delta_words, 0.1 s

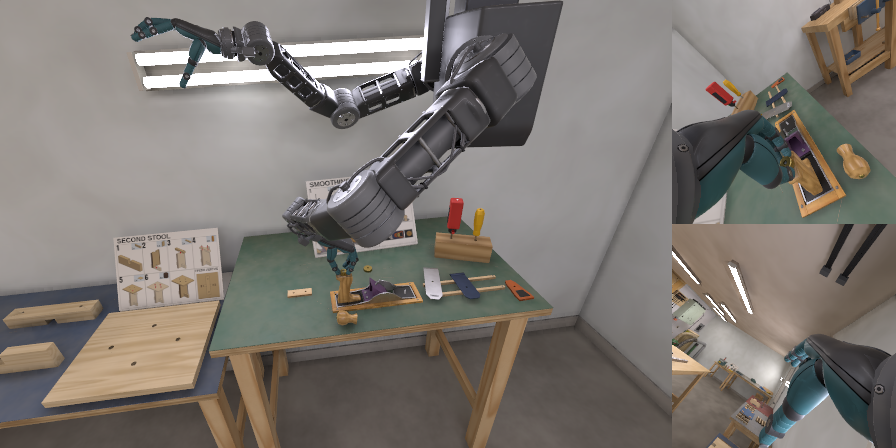R -391 -20 778, -78 57 -27, -54 -82 -19, 96, tips 15 -12 123, 21 106 124, 4 106 125, -13 107 122. L -9 555 738, 1 100 0, -99 1 -13, 14, tips 15 -33 124, 21 -62 126, 4 -61 125, -12 -57 122. Base. Camera 680, -3 47 88, 100 5 0

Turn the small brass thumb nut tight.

R right 0t500500500i500500500m500500500r500500500 L right 1 up 1 away 2 cw 29 close 13t501489497i500508498m500502499r500500500
